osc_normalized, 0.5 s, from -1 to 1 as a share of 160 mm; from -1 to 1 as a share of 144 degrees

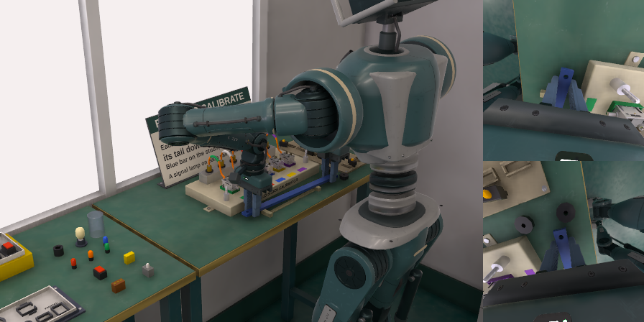R 298 -188 15, 0 0 -100, -100 8 0, 21. L 325 132 14, 0 1 -100, 100 -8 0, 21. Base. Camera -692 1211 849, 64 -65 -42, -71 -70 0

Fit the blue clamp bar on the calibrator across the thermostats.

[0.000, 0.000, 0.121, 0.000, 0.000, 0.000, 0.79, -0.005, -0.002, 0.121, 0.000, 0.000, 0.000, 0.80, 0.000, 0.000, 0.000]
